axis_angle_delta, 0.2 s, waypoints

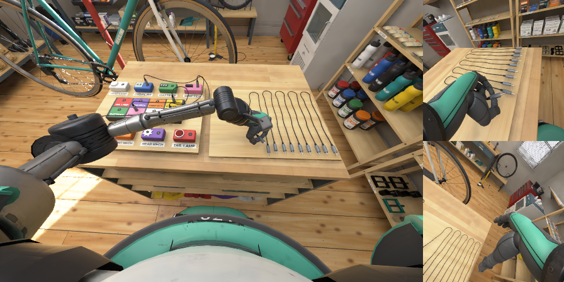R 572 -301 431, 0 0 -100, 100 0 0, 96, tips 15 -12 123, 21 106 124, 4 106 125, -13 107 122, -28 104 102. L 383 -149 52, -24 -24 -94, -67 74 -2, 1, tips 18 -35 106, 19 -56 107, 6 -45 63, -10 -43 56, -22 -42 51. Base. Head 3 53. Camera 121 3 472, 51 3 -86, 5 -100 -1

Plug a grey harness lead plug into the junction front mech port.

right position: 0.0 0.0 0.0
left position: 2.0 4.2 1.6; rotation: 0.27 -0.80 -0.54 6.6; gripper: 0.0; thumb: 0.0 -0.7 -0.4; index: 0.1 0.8 -0.4; middle: 0.0 0.0 0.0; ring: 0.0 0.0 0.1; little: 0.1 0.1 0.1
base: 0.0 0.0 0.0
